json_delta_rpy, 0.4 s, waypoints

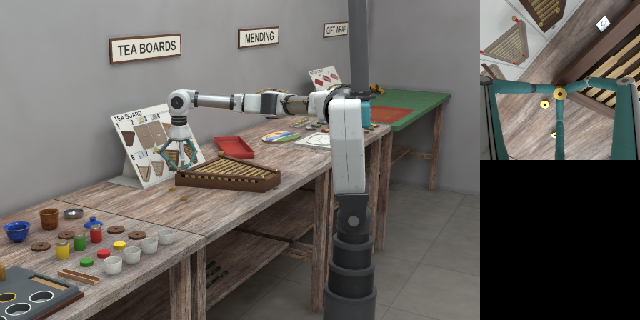R 678 -373 38, 0 0 -100, -100 5 0, 18, tips 0 -16 166, 13 8 167, -14 7 166. Base. Camera -27 1683 687, 21 -94 -26, -97 -22 1

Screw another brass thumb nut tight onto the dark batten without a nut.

{"arm": {"position": {"x": -0.4, "y": -0.3, "z": 0.9}, "rotation": {"roll": 0.0, "pitch": 0.1, "yaw": -58.3}, "grip": 0.02, "thumb": {"thumb_x": 0.0, "thumb_y": 7.6, "thumb_z": -4.3}, "index": {"index_x": -10.4, "index_y": -6.6, "index_z": -5.8}, "middle": {"middle_x": 9.3, "middle_y": -4.7, "middle_z": -4.8}}, "base": {"forward": 0.0, "left": 0.4, "turn_left": 0.0}}
